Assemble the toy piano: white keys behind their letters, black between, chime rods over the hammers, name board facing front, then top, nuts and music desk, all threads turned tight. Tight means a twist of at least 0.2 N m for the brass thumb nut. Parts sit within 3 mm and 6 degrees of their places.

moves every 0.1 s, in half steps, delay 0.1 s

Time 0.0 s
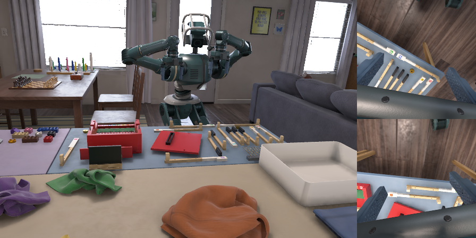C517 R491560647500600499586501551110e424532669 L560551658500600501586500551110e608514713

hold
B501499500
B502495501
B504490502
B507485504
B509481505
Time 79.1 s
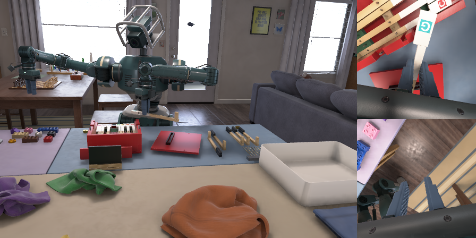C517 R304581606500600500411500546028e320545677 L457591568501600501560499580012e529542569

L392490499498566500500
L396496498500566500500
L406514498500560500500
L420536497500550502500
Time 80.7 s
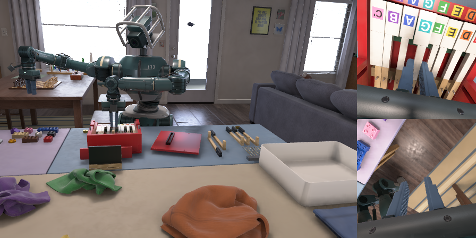C517 R304581606500600500411500546028e320545677 L423611567500600501598500520012e499553565

L500522500
L500520500
L500512500
L500504500
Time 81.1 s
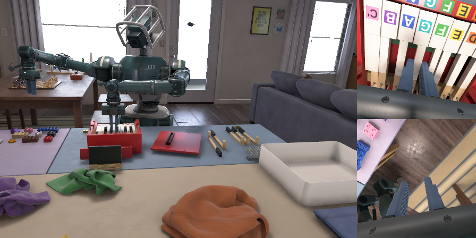C517 R304581606500600500411500546028e320545677 L423614567500600500598500520012e499555565

hold
hold
L500500500500500500510
L500500500500498500506
hold
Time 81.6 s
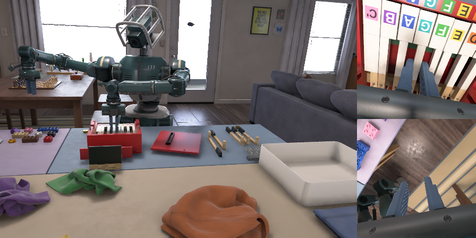C517 R304581606500600500411500546028e320545677 L423614567500600500598500520021e499555565

hold
hold
hold
L502466500
L510430498
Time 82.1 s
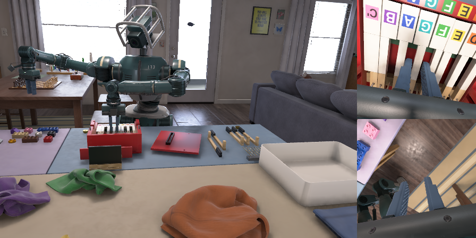C517 R304581606500600500411500546028e320546677 L424612567500600500598500521018e499554565

L535408489500502500500
L564408482500502498507
L594434472
L616468467502502500500
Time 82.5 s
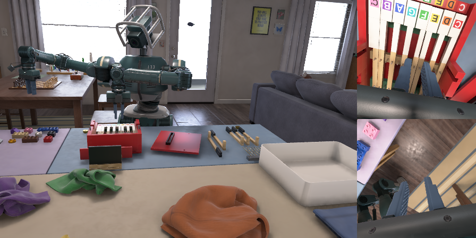C517 R304581606500600500411500546028e320545677 L435595564500600499598500520025e511545565

L627494463502502500500
L629502463
L627506463500502498500
L627506461500504498500e605502547
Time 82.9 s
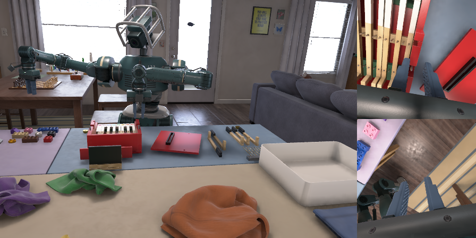C517 R304581606500600500411500546028e320545677 L465594555500600500598500518025e536546571

L629506461
L629504463
L627504463500502498500
L629504461
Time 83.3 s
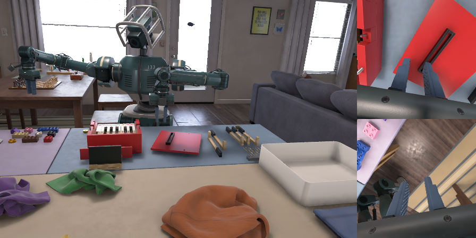C517 R305581606500600500411500546028e320546677 L489595548500600500599500517025e555548583

L629504461500502498500
L629506463
L625506464502502500500
L627504461e533500543
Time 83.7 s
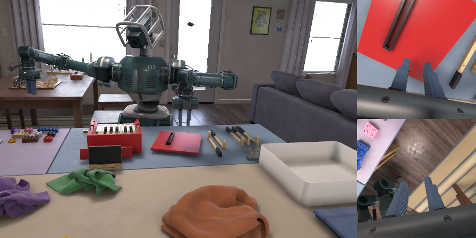C517 R304581606500600500411500546028e320546677 L519596538500600501599500515025e567550594

L629504461500504498500e525494536
L625508464
L610526467
L588546473
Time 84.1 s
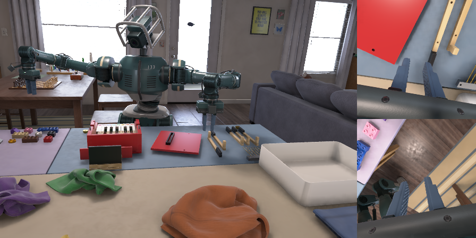C517 R304581606500600500411500546028e320546677 L541599531500600500599500514025e571550600

L556562483
L523562492
L506540497
L500516498500502500500
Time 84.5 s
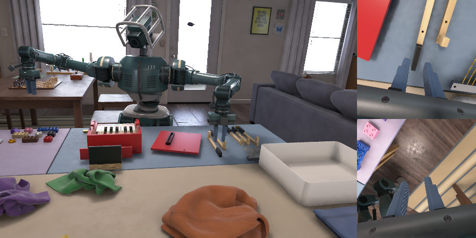C517 R304581606500600500411500546028e320546677 L549610529500600500599500514025e571554601

hold
hold
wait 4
L498500502
hold
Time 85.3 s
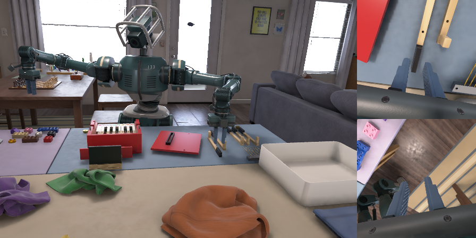C517 R304581606500600500411500546028e320546677 L548610529500600500599500513025e571554601

L500500500
hold
L502510498
L503530493
L502542491
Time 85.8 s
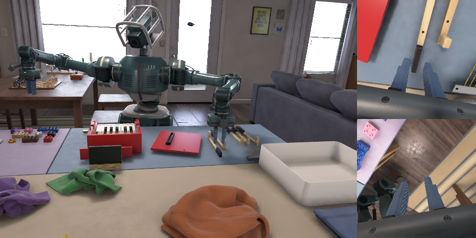C517 R304581606500600500411500546028e320546677 L549612529500600500599500513025e571555601

L503542495
L502530498
hold
hold
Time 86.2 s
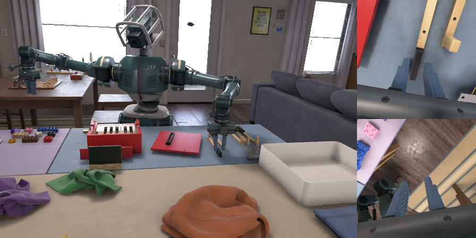C517 R305581606500600500411500546028e320546677 L549619528500600500599500513025e570557600

L500500500
L500500500500498500475
hold
hold
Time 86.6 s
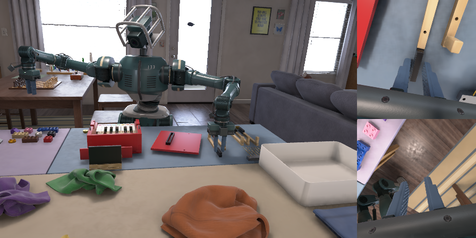C517 R304581606500600500411500546028e320546677 L549620528500600500599500514012e571557600

hold
hold
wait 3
L498466502
L493432503500494500500
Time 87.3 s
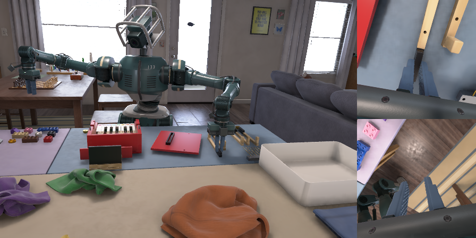C517 R305581606500600500411500546028e320546677 L549618528500600500599500514010e571556600

L474402511498478500500
L455400519500462500500
L438418526500446500500
L426448531502436502500e495478493
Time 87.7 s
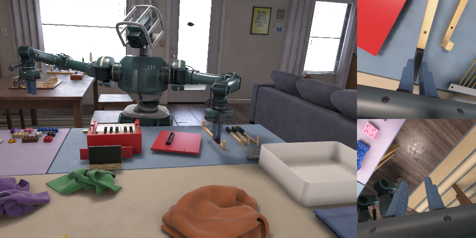C517 R304581606500600500411500546028e320546677 L542600531500600499594500533010e571551600

L421472532502432502500
L421482532500432502500
L423486531500432502500
L421486532500430502500
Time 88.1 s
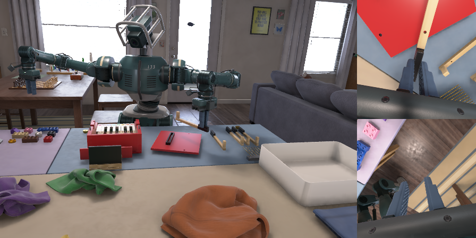C517 R304581606500600500411500546028e320545677 L526594537501600500568500573010e569549598

L421488532500430502500
L421488534500430502500
L423486531500432502500
L421484532498430502500e474484470
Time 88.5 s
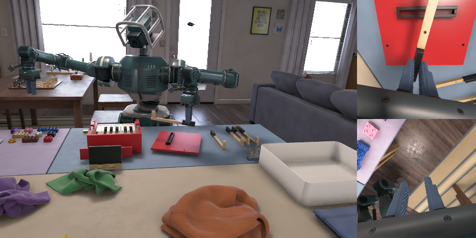C517 R305581606500600500411500546028e320545677 L510591544500600500525500597010e565547593

L423486531498430502500e472480471
L423488531500430502500e470480469
L423488531501432504500
L421486532498430502500
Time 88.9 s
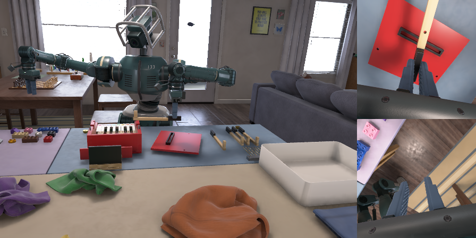C517 R305581606500600500411500546028e320545677 L494588551500600500476500597010e558543586

L421486532500432502500
L421486532500432502500
L423486531500430502500
L423486531498430502500
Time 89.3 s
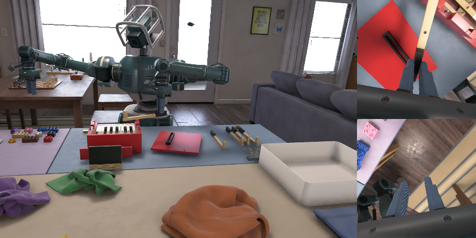C517 R304581606500600500411500546028e320545677 L477585558500600499433501574010e548539578

L421486532498430502500
L421486532500430502500e436466474
L423488531500430502500
L423492531498432502500
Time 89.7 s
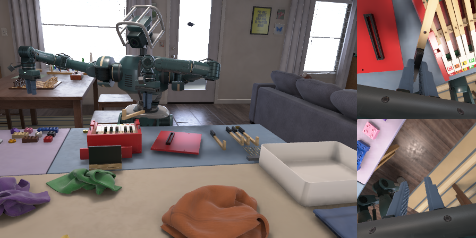C517 R304581606500600500411500546028e320545677 L461582565500600498406501533010e534532572

L426510531498436502500
L434532527500440502500
L451552520500456502500
L468564512500472502500
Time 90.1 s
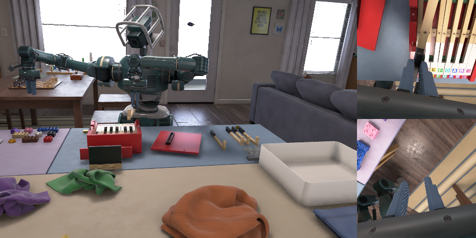C517 R304581606500600500411500546028e320545677 L446586571501600498401501489010e520531569

L485566505500486502500
L494558501500494500500
L500536500
hold
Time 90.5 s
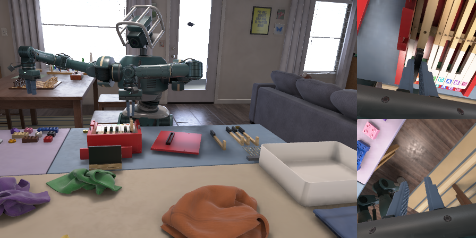C517 R305581606500600500411500546028e320545677 L443599572501600498402501480010e518536567

hold
L500500500
hold
L500502502502500502500
L500502502
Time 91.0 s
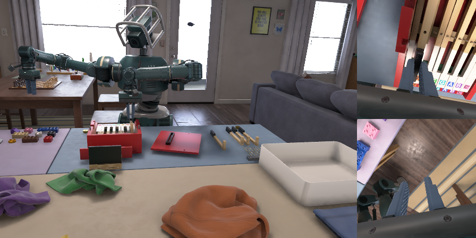C517 R304581606500600500411500546028e320545677 L443599572501600499402500480010e518537567

L500510500502498502500
L500518500
L500524500
L500526500
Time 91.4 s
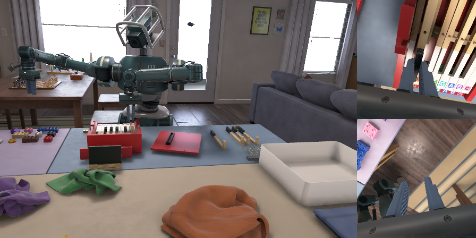C517 R304581606500600500411500546028e320545677 L443603572500600500402500479010e518539567

L500526500
L500524500
L500522500
L500522500
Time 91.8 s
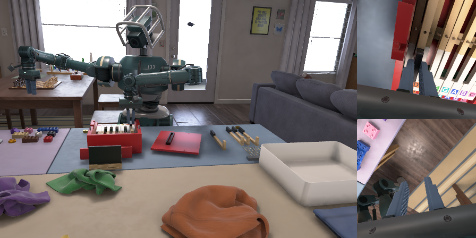C517 R304581606500600500411500546028e320545677 L443608572500600500402500479010e518542566

L500524500500502500500
L500522500
L500514500
hold
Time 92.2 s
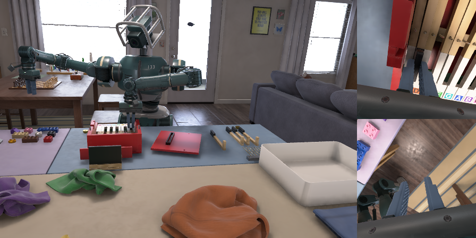C517 R304581606500600500411500546028e320545677 L443612572500600500402500480010e518544566

hold
L500500500500500500510
L500500500500500500506
hold
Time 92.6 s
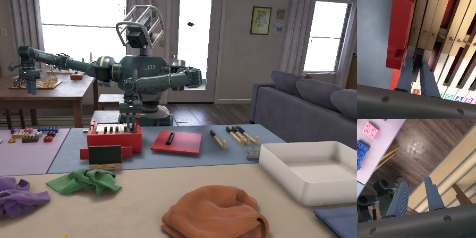C517 R304581606500600500411500546028e320545677 L443612572500600500402500480020e518544566

hold
hold
hold
L500468500
L502436500e505458507
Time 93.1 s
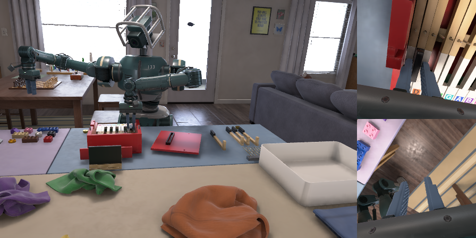C517 R304581606500600500411500546028e320545677 L443610572500600500402500480016e518543566

L517408503
L538400505500500500508
L573420508
L602456511
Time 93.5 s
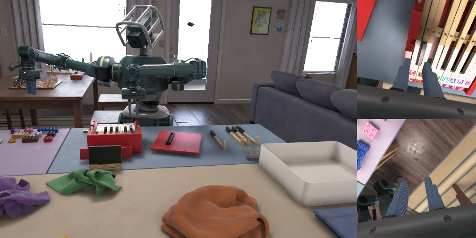C517 R304581606500600500411500546028e320545677 L451591573500600499402500480024e527533570

L618490512
L623510513
L625520515
L625520516
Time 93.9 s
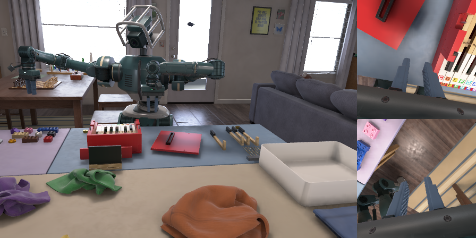C517 R304581606500600500411500546028e320545677 L476591575499600500402499480024e552536582

L624520519500500498500
L624520519
L624520521
L622520521
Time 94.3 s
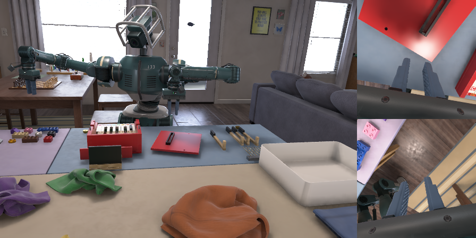C517 R305581606500600500411500546028e320545677 L505596580499600499402499480024e573544605

L621520524
L623520525502500498500
L623518527
L623518527
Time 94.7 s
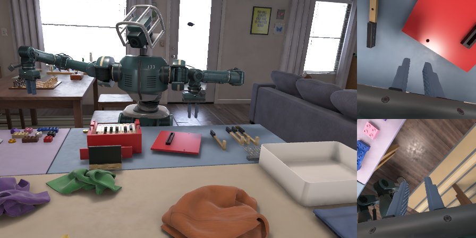C517 R305581606500600500411500546028e320545677 L527599584499600500402499480024e583552635

L621518527e496532627
L622520529e487532614
L618518530500500498500e480530598
L620518532
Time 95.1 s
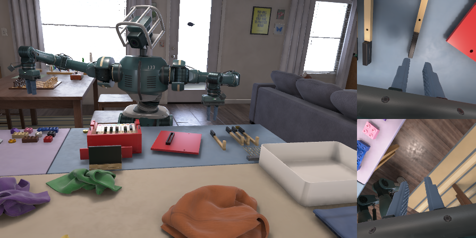C517 R304581606500600500411500546028e320545677 L555603591499600500402499480024e581558660

L621518534
L621520536
L617516534e482510544
L612518533e487512527
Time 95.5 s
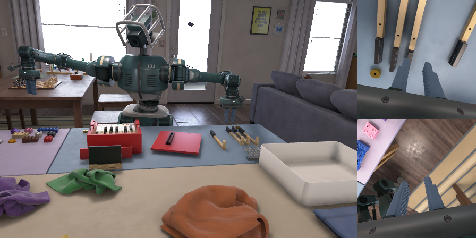C517 R304581606500600500411500546028e320545677 L577607597499600499402499480024e576560673

L588518526
L560518517
L530512508502500498500
L511506502
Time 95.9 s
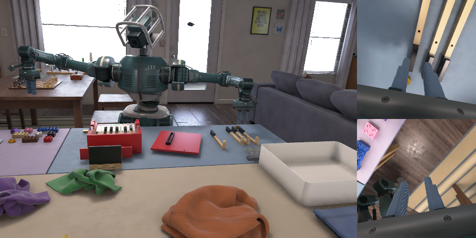C517 R305581606500600500411500546028e320545677 L591610601500600500402500480024e575560675

hold
hold
L498518502
L499536506
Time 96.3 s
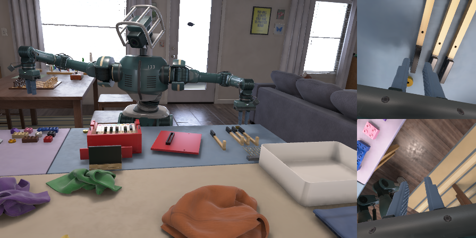C517 R304581606500600500411500546028e320545677 L591612601500600500402500480024e575560675

L499542506
L498536502e498510500
L500522500e498508502
hold
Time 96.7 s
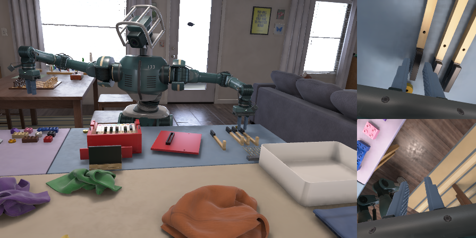C517 R305581606500600500411500546028e320545677 L591619602500600500402500480024e575561676

hold
hold
L500500500500500500476
hold
hold
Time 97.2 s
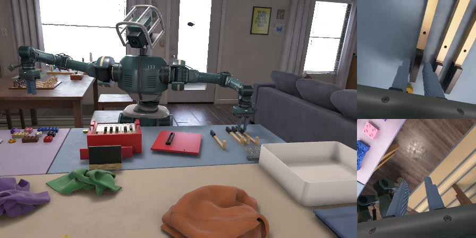C517 R304581606500600500411500546028e320545677 L591619602500600500402500480015e575561676

hold
hold
hold
L498468500
L491436498
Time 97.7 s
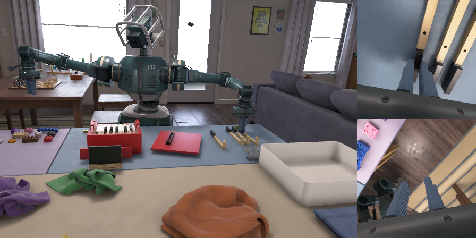C517 R305581606500600500411500546028e320545677 L591619602500600500402500480010e575561676

L471410489e505496493
L449404479e511488482
L423422468e516478468
L400450458
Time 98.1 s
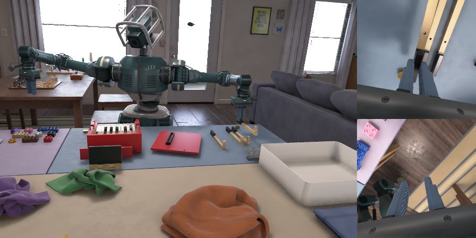C517 R305581606500600500411500546028e320545677 L584600599501600499402501480010e577558673

L387474455
L383486453498500500500
L379492454
L379492456498500502500
